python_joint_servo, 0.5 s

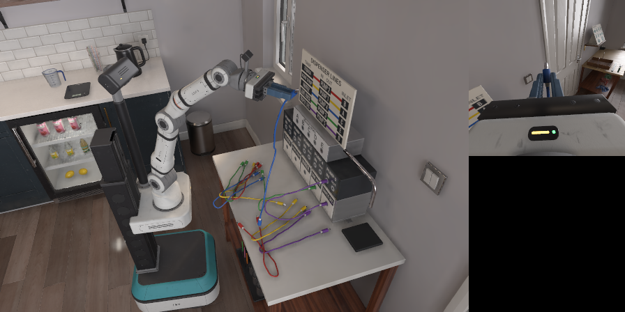R joints 37 15 40 0 43 1, 571 -380 1513, 80 -59 -13, -59 -80 -2, 15. Torso joints 347. Base. Camera 334 -1244 1997, 6 78 -63, 99 -12 -6
arm.servo_j([0.641, 0.254, 0.694, 0.008, 0.750, 0.010])
arm.gripper.move(0.015)
torso.move(0.347)
base.move(0.000, 0.000, 0.000)

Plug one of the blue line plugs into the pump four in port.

arm.servo_j([0.649, 0.302, 0.694, 0.009, 0.702, 0.009])
arm.gripper.move(0.000)
